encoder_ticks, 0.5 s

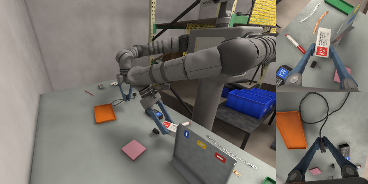R joints 78 35 -83 95 -135 110 110, 550 -154 84, 0 1 -100, -100 -6 0, 4. L joints 91 17 -111 83 -134 137 135, 481 178 85, -32 52 -79, 85 53 0, 49. Camera 779 534 450, -37 -83 -41, -91 41 -1
2939,2445,1100,3125,514,3298,3302,4,3087,2239,789,2988,526,3611,3583,49

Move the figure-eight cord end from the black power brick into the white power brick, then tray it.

2939,2445,1100,3125,514,3298,3302,0,3152,2188,758,3158,501,3573,3519,39
